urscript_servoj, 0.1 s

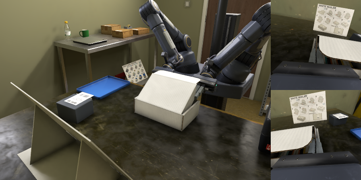R joints 0 47 21 131 -155 75 146, 520 -96 102, 95 1 -31, -1 -100 -5, 2. L joints 4 47 23 133 -155 78 146, 514 121 103, 95 5 -31, 7 -100 5, 3. Torso joints 539. Base. Camera 1314 444 515, -70 -58 -42, -63 77 -1
servoj([0.0043, 0.8216, 0.3728, 2.2909, -2.7126, 1.3132, 2.5446]) # right
rq_move(249) # right
servoj([0.0670, 0.8134, 0.4044, 2.3220, -2.6988, 1.3675, 2.5397]) # left
rq_move(249) # left
set_torso([0.539])
set_base([0.000, 0.000, 0.0000])

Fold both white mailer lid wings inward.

servoj([0.0043, 0.8240, 0.3723, 2.2883, -2.7155, 1.3154, 2.5441]) # right
rq_move(255) # right
servoj([0.0680, 0.8072, 0.4022, 2.3316, -2.7069, 1.3678, 2.5354]) # left
rq_move(219) # left
set_base([0.000, 0.000, 0.0003])
